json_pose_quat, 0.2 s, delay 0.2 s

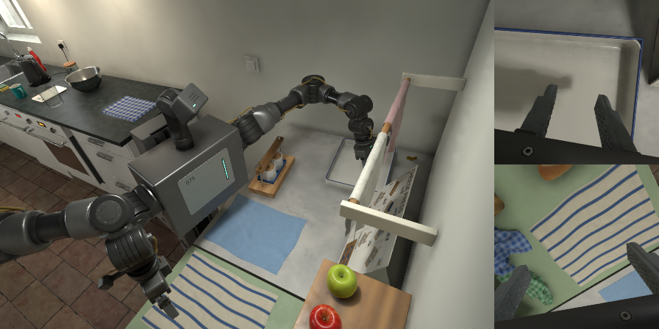R 360 -331 331, 0 0 -100, -98 18 0, 110. L 425 611 88, 29 3 -96, 13 -99 0, 44. Base. Camera 819 -353 1026, -59 46 -66, 70 70 -14
{"right": {"position": [0.360, -0.331, 0.331], "rotation": [0.001, -0.639, 0.769, 0.000], "gripper": 0.110}, "left": {"position": [0.425, 0.611, 0.088], "rotation": [0.008, -0.987, -0.062, -0.147], "gripper": 0.044}, "base": [0.000, 0.000, 0.000]}

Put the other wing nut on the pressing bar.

{"left": {"position": [0.443, 0.668, 0.087], "rotation": [0.029, -0.970, -0.165, -0.173], "gripper": 0.041}, "base": [0.000, 0.000, -0.001]}
